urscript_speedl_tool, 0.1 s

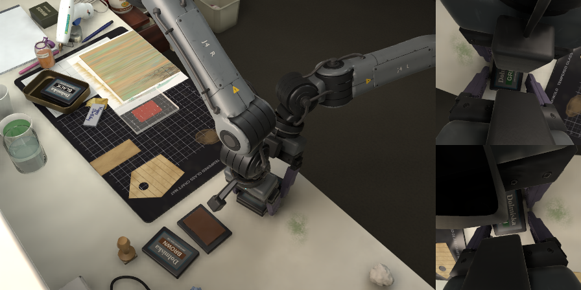R 62 866 583, 14 97 21, 80 2 -60, 81. L 86 857 619, -27 89 -37, -80 1 60, 81. Base. Camera 884, -2 76 64, 100 2 0

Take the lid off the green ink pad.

speedl(in_tool([-0.008, 0.001, 0.005, 0.00, 0.00, 0.00]), a=5) # right
rq_move(35) # right
speedl(in_tool([0.000, 0.000, 0.000, 0.00, 0.00, 0.00]), a=5) # left
rq_move(35) # left
set_base([0.000, 0.000, 0.00])
